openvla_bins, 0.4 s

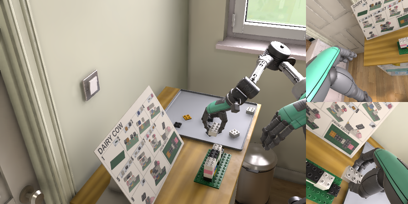R 238 101 1254, 5 83 55, -91 -19 37, 27, tips 15 24 125, 24 67 125, 6 66 125, -10 42 56, -22 42 51. L 354 99 854, 5 84 54, 100 -5 -1, 96, tips 15 12 123, 21 -106 124, 4 -106 125, -13 -107 122, -28 -104 102. Base. Camera 909, -5 -84 -54

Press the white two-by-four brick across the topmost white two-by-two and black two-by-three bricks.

128 161 106 128 128 128 33 128 128 128 128 128 128 128 128 128 128 128 128 128 128 128 128 128 128 128 128 128 255 128 128 128 128 128 128 128 128 128 128 128 128 128 128 128 128 128 128
